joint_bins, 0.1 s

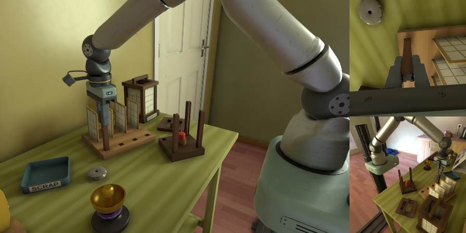R joints -21 45 -11 82 9 55 -64, 628 145 136, 0 -1 -100, 95 -31 0, 15. Torso joints 524. Base. Camera 122 605 442, 43 -81 -40, -87 -49 4

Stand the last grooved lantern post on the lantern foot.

128 125 128 126 127 132 129 0 128 128 128 128
